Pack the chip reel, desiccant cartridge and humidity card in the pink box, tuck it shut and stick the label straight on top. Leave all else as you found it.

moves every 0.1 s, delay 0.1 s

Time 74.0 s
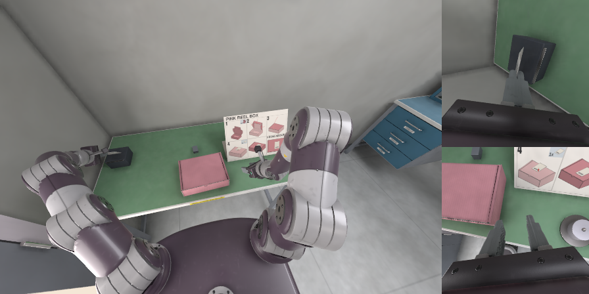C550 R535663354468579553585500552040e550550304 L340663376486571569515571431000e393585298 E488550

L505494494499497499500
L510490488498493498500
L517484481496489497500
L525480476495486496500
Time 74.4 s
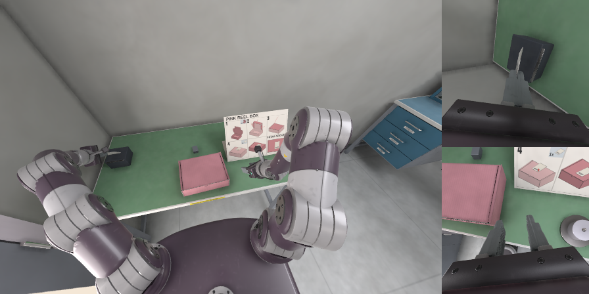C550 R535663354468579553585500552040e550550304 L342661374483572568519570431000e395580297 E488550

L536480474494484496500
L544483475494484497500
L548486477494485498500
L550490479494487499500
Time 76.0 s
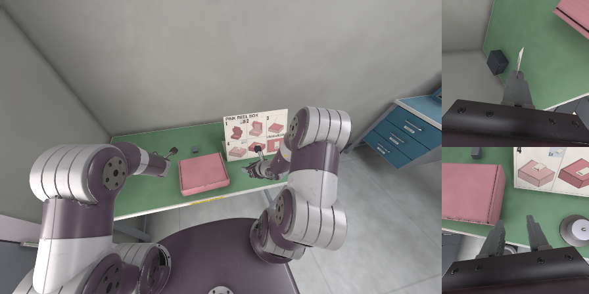C549 R535663354468579553585500552040e549550305 L427646350451566557539575446000e453550278 E488550

L556503501508512501500
L557505502505514500500
L557508502502516500500
L557510504501516500500
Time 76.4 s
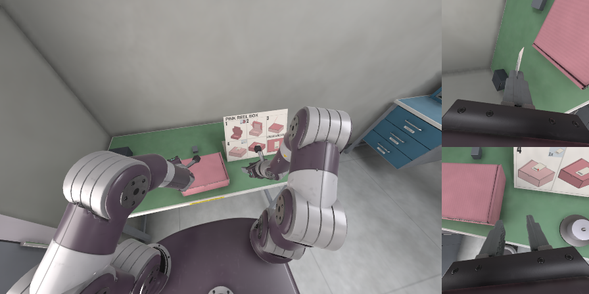C549 R535663354468579553585500552040e549550305 L452647350462559571527581448000e462554278 E488550

L555513507500514499500
L552518511500513499500
L543524517500509499500
L533529520500505499500
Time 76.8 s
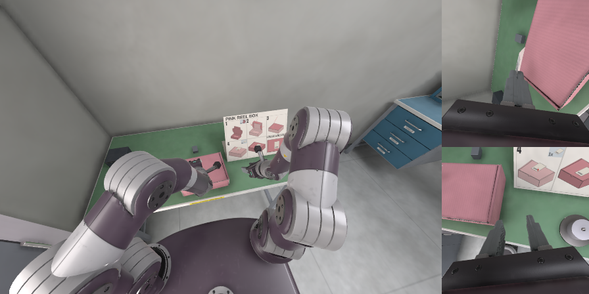C549 R535663354468579553585500552040e549550305 L474654355476558578517581444000e472561284 E488550

L520530516501503499500
L509529508502502500500
L504525498503502500500
L502521491503501500500
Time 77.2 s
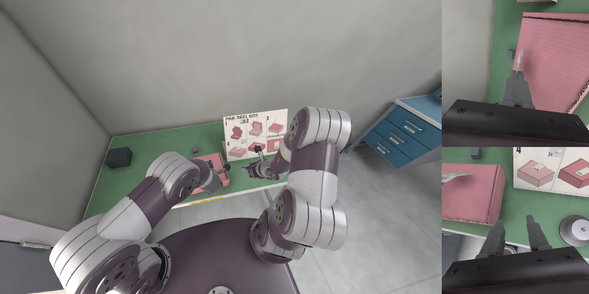C550 R535663354468579553585500552040e549550304 L482667360478557579515582445000e478573290 E488550

L502519489503501500500
L502518490503501501500
L502518490503500501500
L502517491503500500500
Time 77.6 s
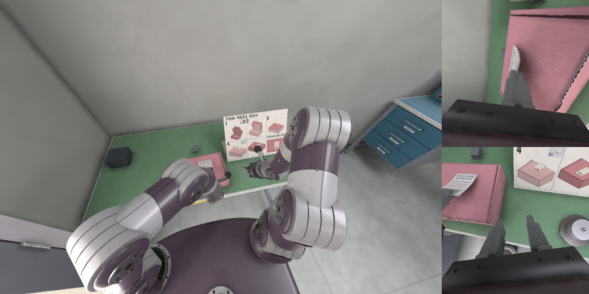C549 R535663354468579553585500552040e549550305 L483676357478553582513585449000e482582291 E488550

L501513493503500500500
L500509494502500500510
L500504496501500500506
L500499497
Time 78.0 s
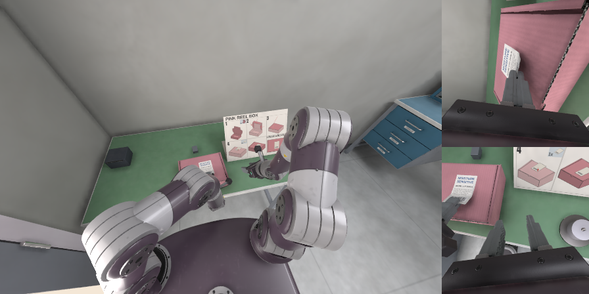C550 R535663354468579553585500552040e549550304 L484682354477550584513587452009e485587291 E488550

L499496499500500500510
L499496499500500500513
L501496493
L503496487
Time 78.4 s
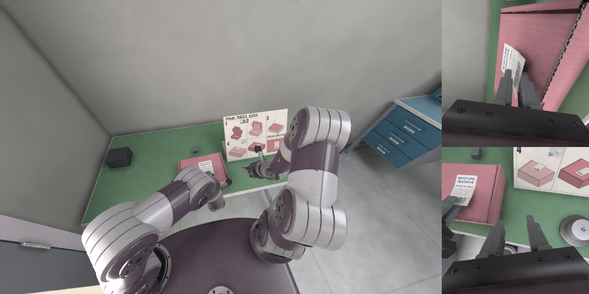C550 R535663354468579553585500552040e549550305 L484680354477550584513587452015e485585290 E488550

L503496482
L503494481499500500500
L502487490496500499500
L499482501493500498496
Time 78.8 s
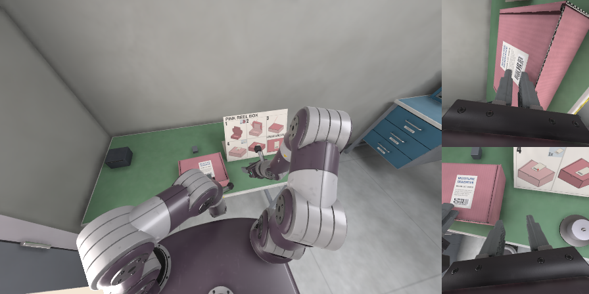C549 R535663354468579553585500552040e549550305 L486678347478551583513586451015e485581286 E488550

L494486516491500498500
L491493529492500498497
L489499537493500498500
L489502540493500498493
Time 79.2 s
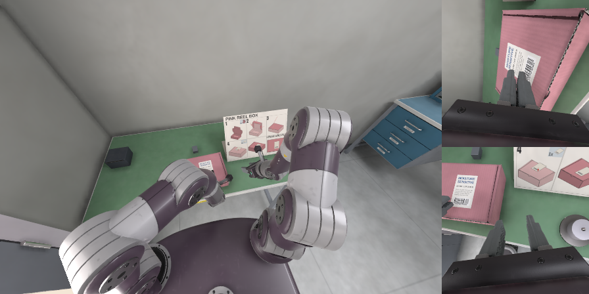C549 R535663354468579553585500552040e549550305 L483673356480561576516579441007e479574292 E488550

L488503539493500498500
L489502536494500498500
L492501527495500498500
L495500516497500499500
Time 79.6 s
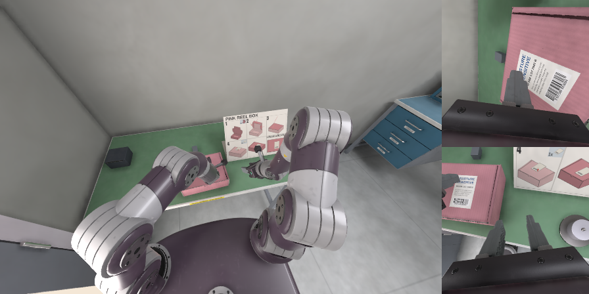C550 R535663354468579553585500552040e549550304 L479675372481569570518572433000e474576301 E488550

L497499507
hold
hold
hold
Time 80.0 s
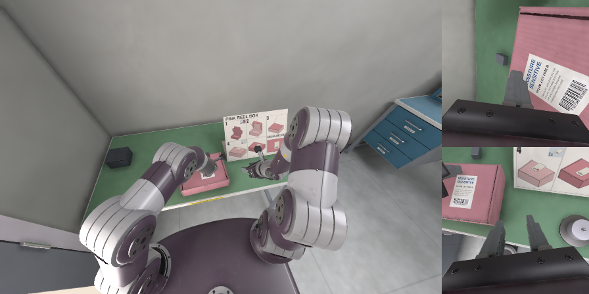C550 R535663354468579553585500552040e549550304 L478675375482571568518571432000e473576302 E488550

hold
hold
L498500498
hold
hold
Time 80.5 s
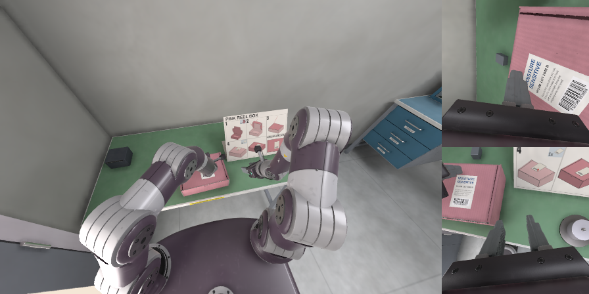C550 R535663354468579553585500552040e549550304 L478675375482571568518571432000e473576302 E488550

L499499499
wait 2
L499503501
L499508503
L500513505
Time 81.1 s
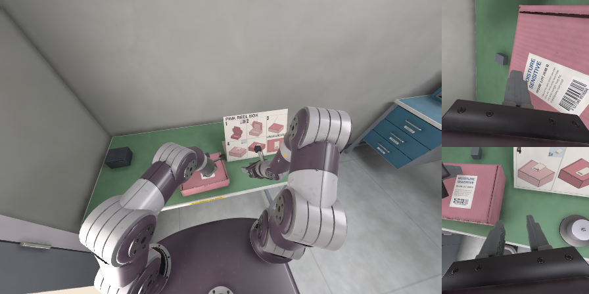C550 R535663354468579553585500552040e549550305 L478677376482571568518571432000e473578304 E488550

L500516505
L500513501
L501509494
L503504486
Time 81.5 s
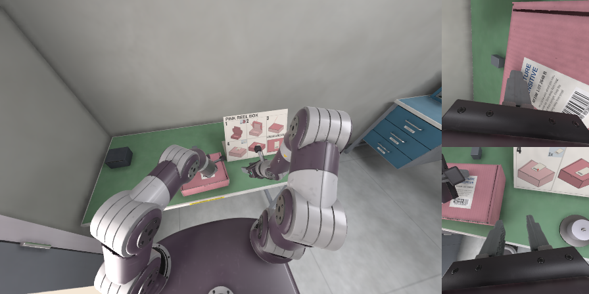C550 R535663354468579553585500552040e549550304 L478683377481571568518571432000e474583305 E488550

L505503479
L506503474
L506503472
L505503472
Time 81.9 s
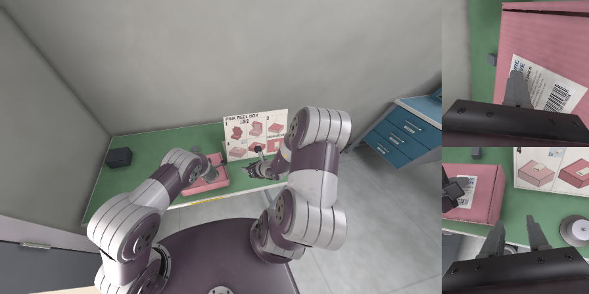C550 R535663354468579553585500552040e549550304 L480683370482570569519572433000e477582301 E488550

L505503473
L505503473
L505503473
L504503476
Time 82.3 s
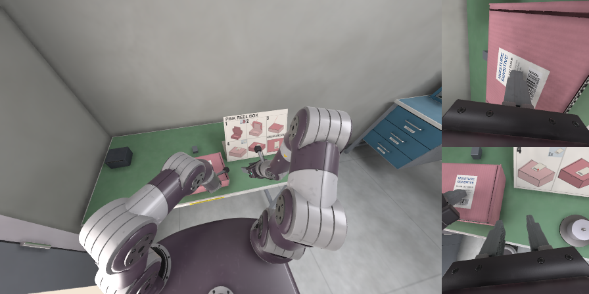C550 R535663354468579552585500552040e549550304 L483684361481569570518572433000e479580297 E488550

L503503481
L501503487
hold
hold
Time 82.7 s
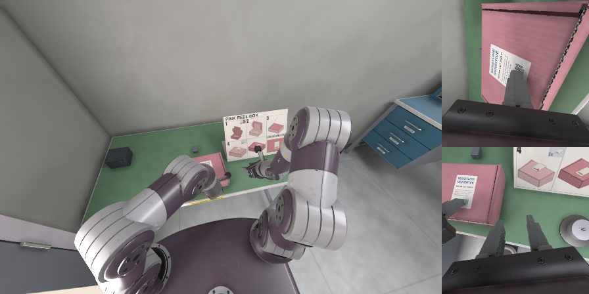C550 R535663354468579553585500552040e549550304 L484684355481570569519572433000e481579294 E488550

hold
L499497493
L498491491498500500510
L496481491499500500507
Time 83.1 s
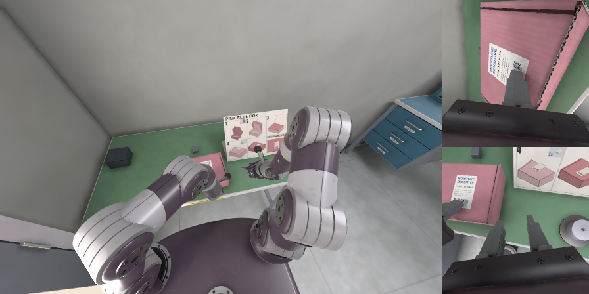C550 R535663354468579553585500552040e549550304 L484682353481570569518571432009e480577293 E488550

L490475488500499500512
L479473483500498500500
L468473479500496500518
L461473478500495500500
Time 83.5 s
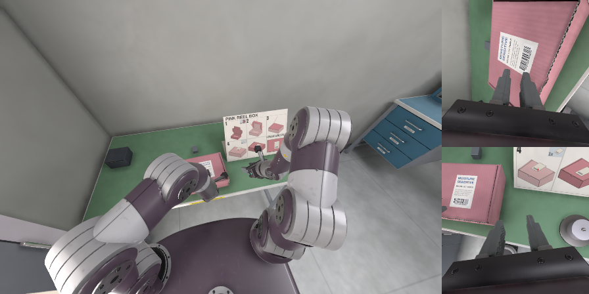C550 R535663354468579552585500552040e549550305 L476671346480570568520571433038e473566286 E488550

L459474477500495500518
L460475478500495500500
L463476480500495501503
L472482485
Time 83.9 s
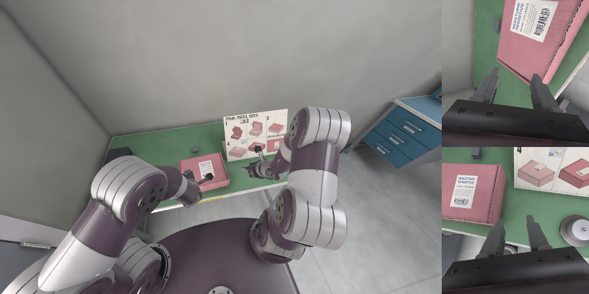C549 R535663354468579553585500552040e550550305 L460660337476571567525571434059e462555275 E488550

L482489490500497501500
L491495495
L497498498
hold
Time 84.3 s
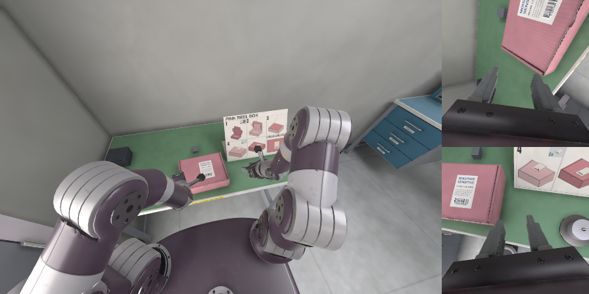C549 R535663354468579553585500552040e550550305 L455657334474570566526571434059e459553272 E488550

hold
L499499499500500500500
hold
hold
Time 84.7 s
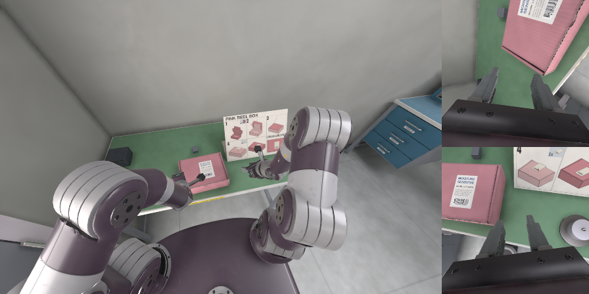C549 R535663354468579553585500552040e550550305 L455657334474570566526571434059e459553272 E488550

L500500500
hold
hold
hold
hold
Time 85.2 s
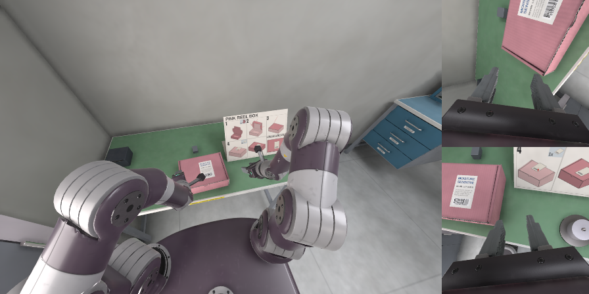C549 R535663354468579553585500552040e549550305 L455657334474570566526571434059e459553272 E488550

hold
hold
hold
hold
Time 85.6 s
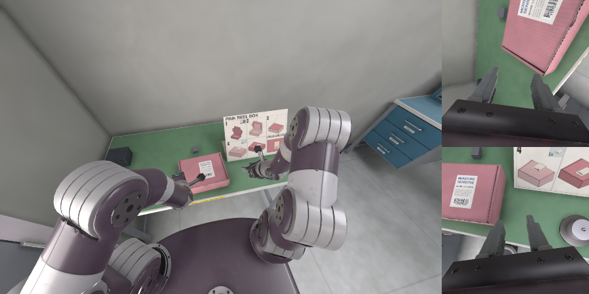C549 R535663354468579553585500552040e550550305 L455657334474570566526571434059e459553272 E488550

done
